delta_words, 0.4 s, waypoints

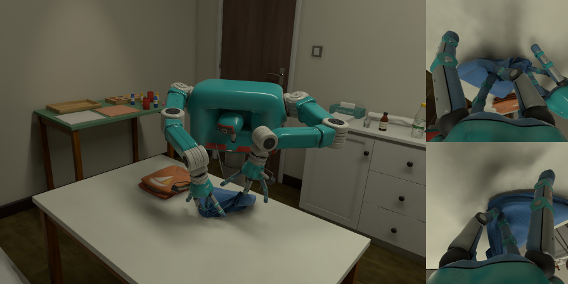R -9 619 1064, 16 97 21, 59 -26 76, 0, tips 0 -4 125, 81 0 120, 0 8 128, -84 0 118. L 131 561 1071, -24 97 6, -20 1 -98, 0, tips 0 4 123, 76 0 121, 0 -8 121, -85 0 118. Base. Camera 655, 1 33 94, 100 -3 0

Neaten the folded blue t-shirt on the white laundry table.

R up 9 away 5 tipnear 1 tipleft 1t500525483i504500497m500460471r499500499 L right 0t500477483i500500500m500527479r499500500
